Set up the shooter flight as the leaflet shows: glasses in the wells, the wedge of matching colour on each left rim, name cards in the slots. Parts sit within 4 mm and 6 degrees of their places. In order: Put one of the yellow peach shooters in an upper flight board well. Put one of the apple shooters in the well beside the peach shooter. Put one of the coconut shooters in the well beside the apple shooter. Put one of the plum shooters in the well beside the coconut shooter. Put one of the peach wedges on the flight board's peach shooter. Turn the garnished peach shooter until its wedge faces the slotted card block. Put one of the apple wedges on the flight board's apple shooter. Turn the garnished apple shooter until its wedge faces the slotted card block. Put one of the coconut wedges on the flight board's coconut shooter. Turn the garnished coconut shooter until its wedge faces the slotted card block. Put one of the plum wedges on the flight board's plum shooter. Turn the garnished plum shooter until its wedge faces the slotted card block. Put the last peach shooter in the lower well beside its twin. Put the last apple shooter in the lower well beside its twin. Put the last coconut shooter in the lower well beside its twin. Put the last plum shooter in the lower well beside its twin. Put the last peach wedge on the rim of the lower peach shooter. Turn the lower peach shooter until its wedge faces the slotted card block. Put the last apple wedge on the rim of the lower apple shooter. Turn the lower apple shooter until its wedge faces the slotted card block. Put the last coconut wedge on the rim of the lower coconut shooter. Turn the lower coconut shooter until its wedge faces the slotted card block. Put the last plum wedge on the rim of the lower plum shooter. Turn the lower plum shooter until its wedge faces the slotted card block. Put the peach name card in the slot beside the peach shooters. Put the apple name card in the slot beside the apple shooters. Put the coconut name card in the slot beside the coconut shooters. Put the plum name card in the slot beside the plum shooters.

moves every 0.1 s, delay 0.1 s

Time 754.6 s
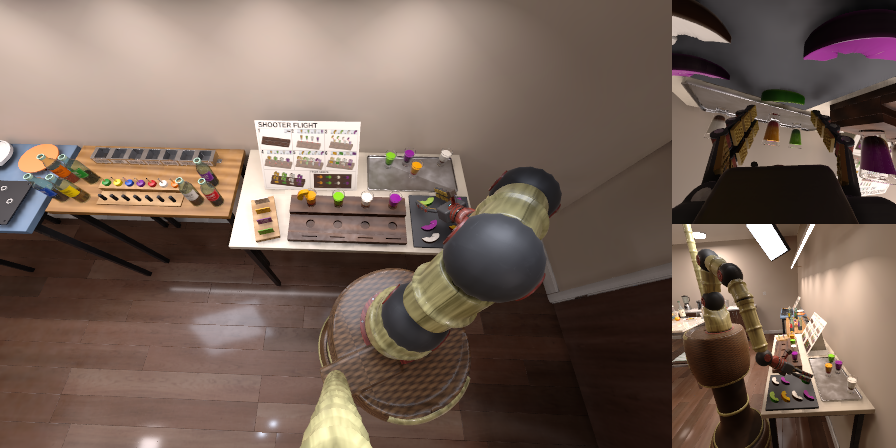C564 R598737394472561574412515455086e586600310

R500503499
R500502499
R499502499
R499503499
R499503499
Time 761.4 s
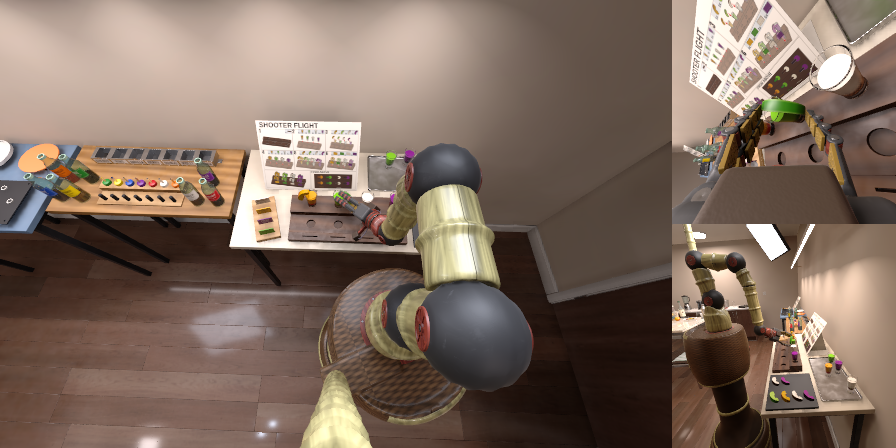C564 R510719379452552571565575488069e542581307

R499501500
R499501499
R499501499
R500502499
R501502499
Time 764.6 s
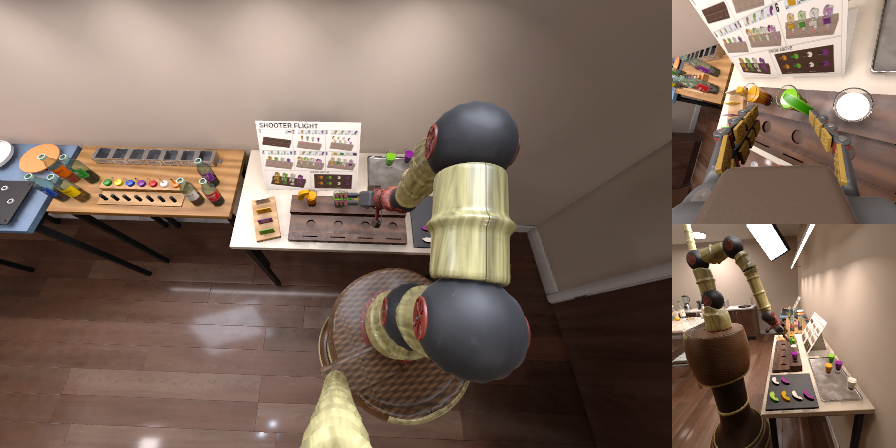C564 R511708376447577534584542535081e543559309

R494489511497471476500
R493493512497473478500
R493496511497475480500
R493498510498477482500
R492500511498477482500
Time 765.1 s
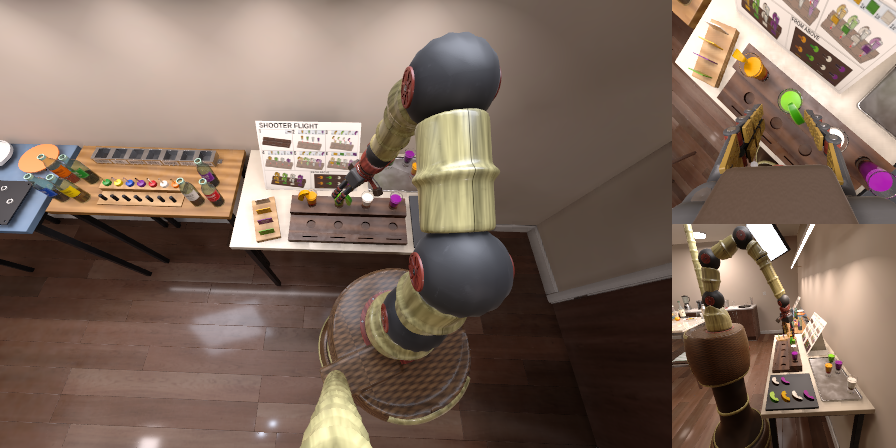C564 R508705381471595509568514572064e533549320

R492503511498477481500
R492506511498478482500
R494509509499482485500
R497511505499488490500
R499509502500494495500
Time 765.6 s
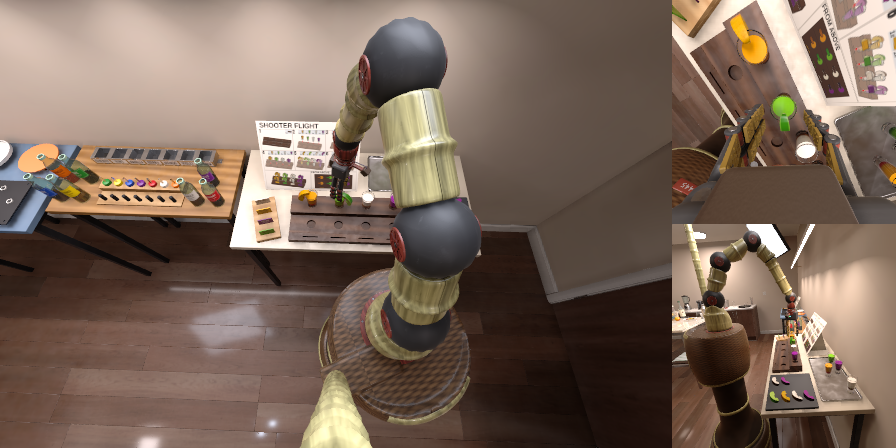C564 R505709386499600500540501592064e521553329

R500507499
hold
hold
hold
R501499500
R501501500
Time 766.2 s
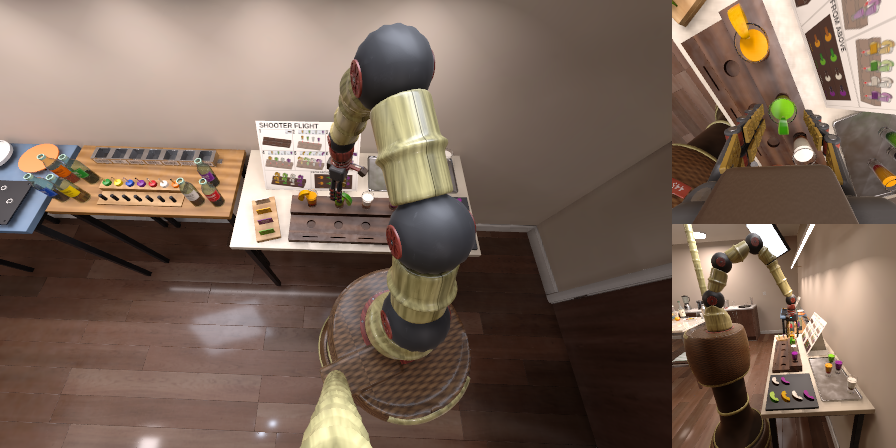C564 R504711387500600500539500592064e520554331

R501507498
R501513497
R501516498
R501513499
R501508499
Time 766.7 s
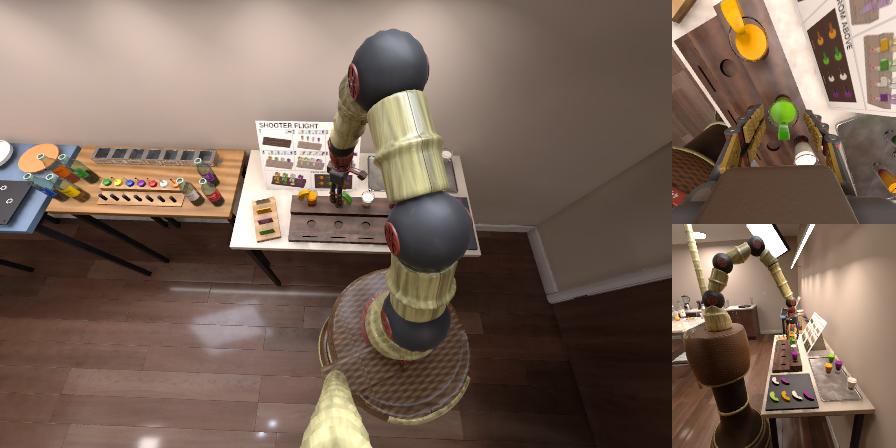C564 R505718386500600500539500592064e519558334

R501504499500500500478
hold
R501499499
R501499499
hold
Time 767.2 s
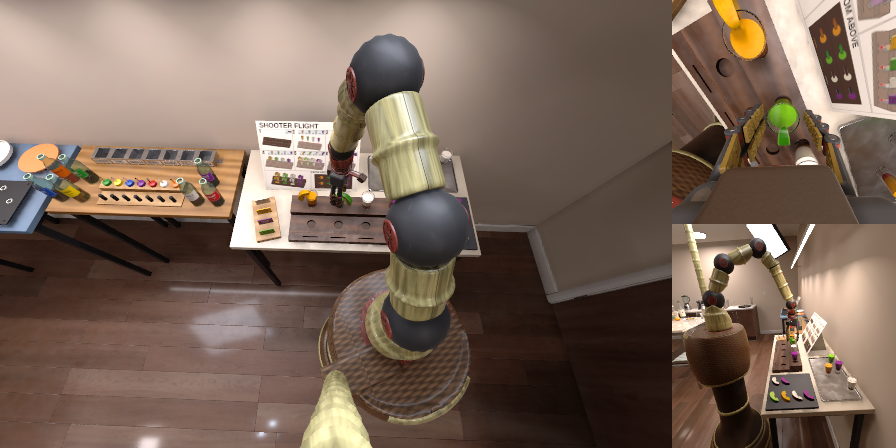C564 R505720386500600500539500592064e519560335

hold
hold
hold
hold
R501498499500508500500
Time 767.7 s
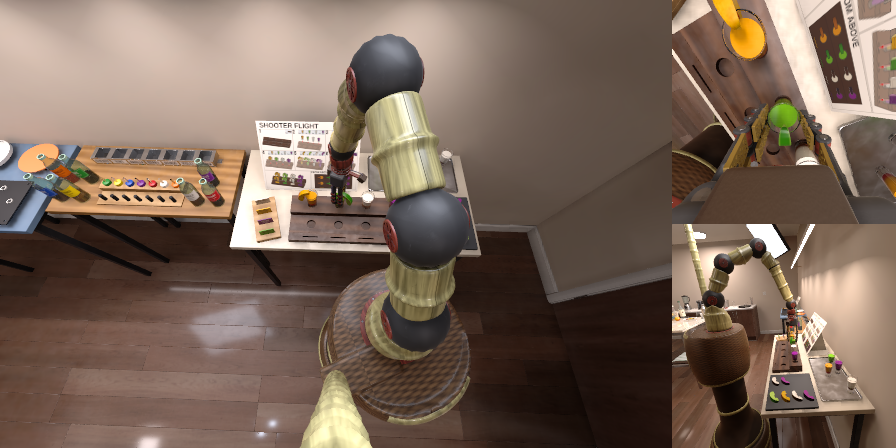C564 R505720386500600500539500592048e519560335

R501498499500518500490
R500498498500528500500
R500498498500536500500
R500498498500543500500
R500498498500546501500
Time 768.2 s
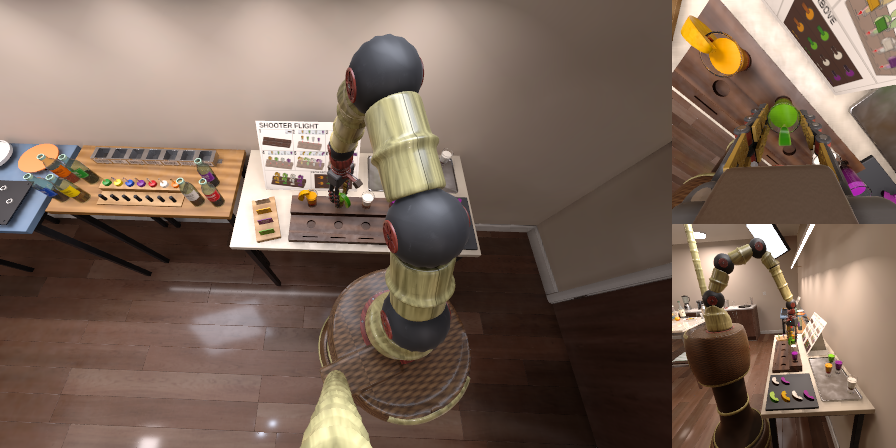C564 R505720386500600500577500564048e518560335

R500498498500548501500
R500498499500548500500
R499498499500548500500
R499498499500548500500
R500498499500548501500
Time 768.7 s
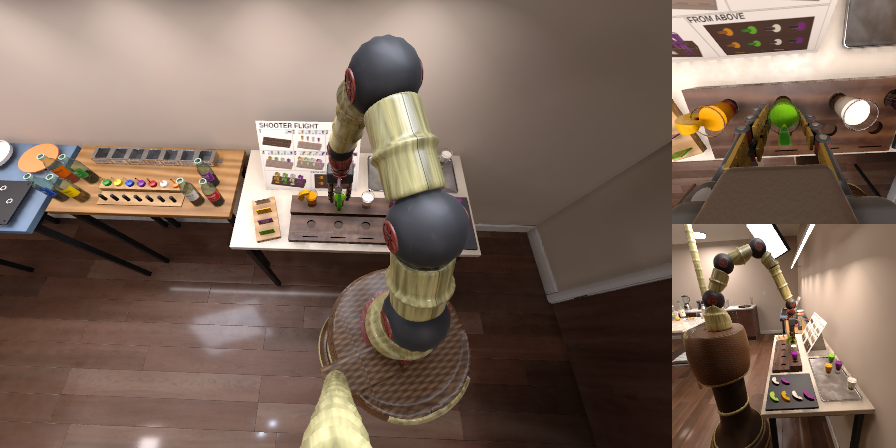C564 R504720385501600500598499478048e518560335

R500498499500548501500
R500498499500546501500
R499498500500543500500
R500498500500539500500
R500498500500534500500
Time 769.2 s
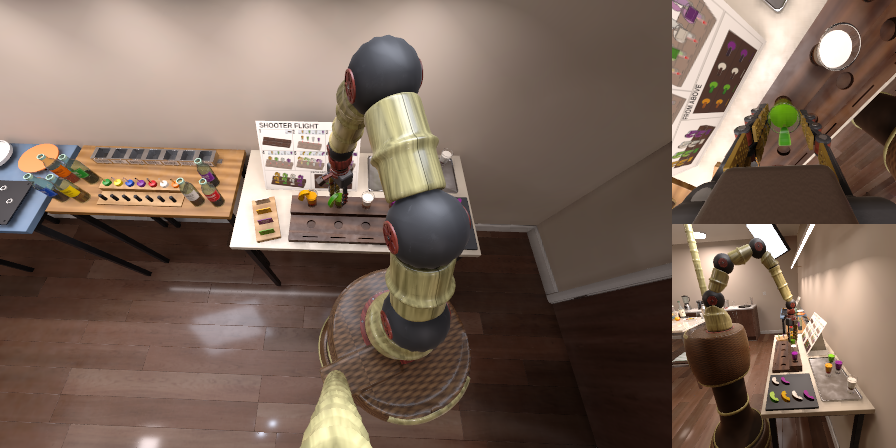C564 R503720386500600500547500412048e518560335

R500498499500529500500
R500498499500524500500
R500498500500519501500
R501498500500514501512
R501498499500508500500
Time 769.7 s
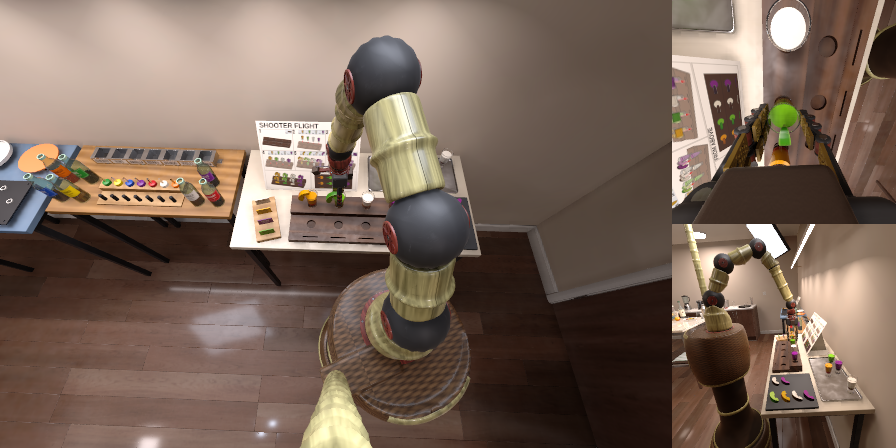C564 R503720386500600499501499400048e518560335

hold
hold
hold
hold
R501499499
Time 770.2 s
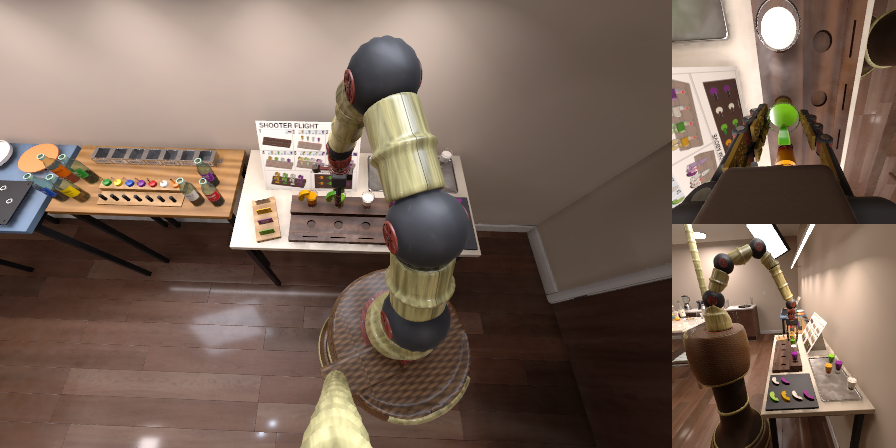C564 R503720386500600499497499400058e518560335

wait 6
R501498499
hold
hold
hold
R501486499
R504474498501501501526
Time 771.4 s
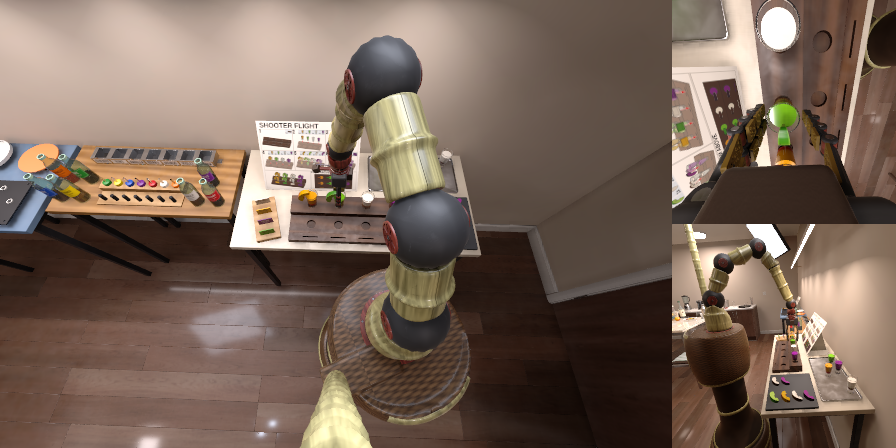C564 R503720386500600499497499400060e518559334

R514472493503503502500
R528478487504506504500
R544486482506510507500
R554492478508512509500
R552497478508512509500
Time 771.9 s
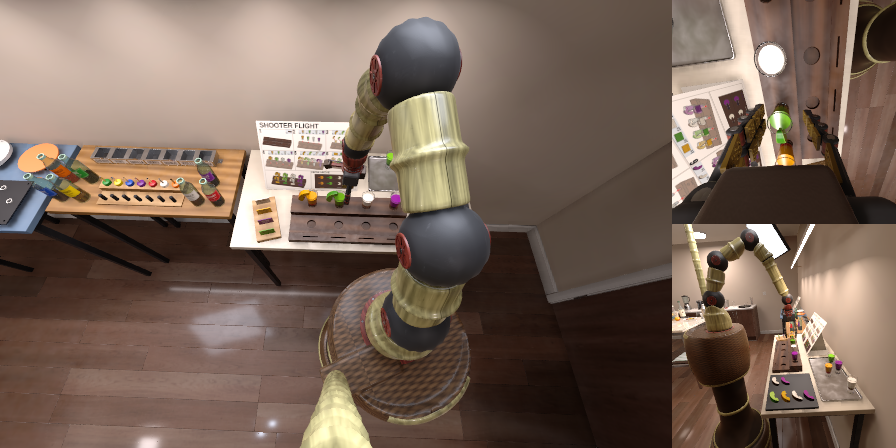C564 R517709380492599508485507401068e533548321

R544499482507511508500
R540502483507511508500
R541504481508512509500
R544504478509514509500e527513469
R547505477510515510500
